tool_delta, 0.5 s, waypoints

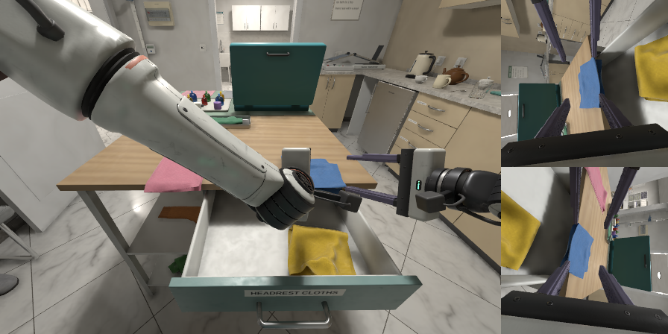R 264 282 387, -38 44 81, 0 -88 47, 71. L 137 280 386, 37 44 82, 0 88 -47, 71. Base. Head 0 34. Camera 1179, 0 56 83, 100 0 0

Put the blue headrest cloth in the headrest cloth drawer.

R489450533 L488547531500500500500 B500500500 E500501
